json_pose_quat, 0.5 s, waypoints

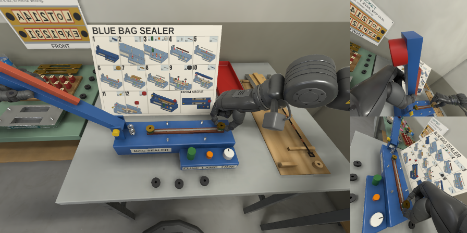R 421 -166 90, 0 0 -100, 66 75 0, 9, tips 15 30 124, 16 63 125, 7 45 63, -10 42 56, -22 42 51. L 432 269 243, -3 -98 -17, -100 3 0, 16, tips 15 -25 124, 15 -66 126, 6 -45 62, -10 -43 55, -22 -41 51. Base. Head -4 40. Camera 166 -5 447, 64 -5 -77, -7 -100 1
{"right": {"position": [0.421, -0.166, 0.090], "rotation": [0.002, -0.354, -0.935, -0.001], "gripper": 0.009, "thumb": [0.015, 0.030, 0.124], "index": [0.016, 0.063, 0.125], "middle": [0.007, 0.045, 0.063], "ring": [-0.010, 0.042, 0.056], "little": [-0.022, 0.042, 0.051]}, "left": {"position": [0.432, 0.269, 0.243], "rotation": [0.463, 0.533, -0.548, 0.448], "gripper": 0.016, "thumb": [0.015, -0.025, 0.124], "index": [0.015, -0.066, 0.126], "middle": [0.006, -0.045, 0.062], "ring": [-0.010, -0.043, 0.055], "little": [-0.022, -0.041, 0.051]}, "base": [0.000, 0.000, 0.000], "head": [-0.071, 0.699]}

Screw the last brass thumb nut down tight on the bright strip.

{"right": {"position": [0.421, -0.166, 0.089], "rotation": [0.001, -0.452, -0.892, -0.001], "gripper": 0.000, "thumb": [0.017, 0.041, 0.121], "index": [0.017, 0.053, 0.122], "ring": [-0.010, 0.043, 0.055], "little": [-0.021, 0.041, 0.051]}, "left": {"gripper": 0.001, "thumb": [0.018, -0.040, 0.120], "index": [0.017, -0.051, 0.122], "little": [-0.021, -0.041, 0.051]}}
